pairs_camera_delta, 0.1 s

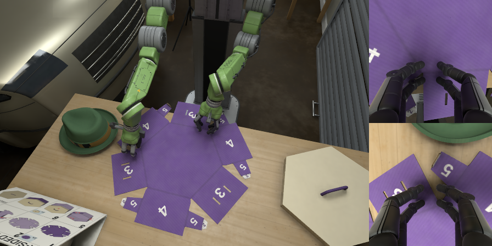R -225 110 959, -15 65 75, 20 -72 67, 24, tips 19 -20 146, 18 20 147, -18 20 147, -18 -20 147. L 92 20 995, -14 67 73, -96 -28 7, 24, tips 18 20 147, 18 -20 147, -18 -19 146, -18 20 147. Base. Camera 868, -6 -55 -83

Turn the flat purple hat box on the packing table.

R: position x=+0 y=+0 z=-1 rotation rx=-0.2 ry=-0.1 rz=+0.1 grip=+1 thumb thumb_x=+0 thumb_y=+0 thumb_z=+0 index index_x=+0 index_y=+0 index_z=+0 middle middle_x=+0 middle_y=-1 middle_z=+1 ring ring_x=+0 ring_y=-1 ring_z=+1 | L: position x=+0 y=-1 z=-1 rotation rx=+0.1 ry=-0.1 rz=+0.0 grip=-1 thumb thumb_x=+0 thumb_y=+0 thumb_z=+0 index index_x=+0 index_y=+0 index_z=+0 middle middle_x=+0 middle_y=-1 middle_z=+0 ring ring_x=+0 ring_y=+0 ring_z=+0 | base forward=+0 left=+0 turn_left=+0.0
